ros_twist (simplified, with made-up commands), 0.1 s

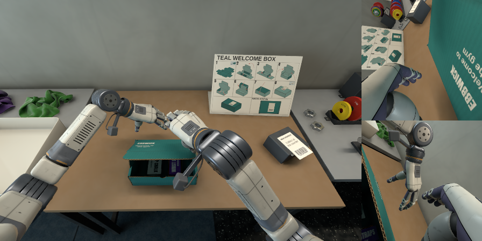R 446 40 243, 45 8 -89, 59 73 36, 96, tips 15 -12 123, 21 106 124, 4 107 125, -13 107 121, -28 104 102. L 564 177 122, 22 -3 -98, -20 98 -7, 96, tips 15 12 123, 21 -106 124, 4 -106 125, -13 -107 122, -28 -103 103. Base. Head 6 48. Camera 129 8 671, 66 7 -74, 10 -99 0

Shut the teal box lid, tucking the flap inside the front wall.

right_twist: {linear: {x: 0.021, y: 0.175, z: 0.027}, angular: {x: 0.50, y: 0.39, z: -0.20}}
right_gripper: {position: 0.096}
right_thumb: {thumb_x: 0.000, thumb_y: 0.000, thumb_z: 0.000}
right_index: {index_x: 0.000, index_y: 0.000, index_z: 0.000}
right_middle: {middle_x: 0.000, middle_y: 0.000, middle_z: 0.000}
right_ring: {ring_x: 0.000, ring_y: 0.000, ring_z: 0.000}
right_little: {little_x: 0.000, little_y: 0.000, little_z: 0.000}
left_twist: {linear: {x: 0.040, y: -0.171, z: -0.141}, angular: {x: -0.32, y: 0.42, z: -0.22}}
left_gripper: {position: 0.096}
left_thumb: {thumb_x: 0.000, thumb_y: 0.000, thumb_z: 0.000}
left_index: {index_x: 0.000, index_y: 0.000, index_z: 0.000}
left_middle: {middle_x: 0.000, middle_y: 0.000, middle_z: 0.000}
left_ring: {ring_x: 0.000, ring_y: 0.000, ring_z: 0.000}
left_little: {little_x: 0.000, little_y: 0.000, little_z: 0.000}
cmd_vel: {linear: {x: 0.000, y: 0.000}, angular: {z: 0.00}}
head: {pan: 0.00, tilt: 0.00}
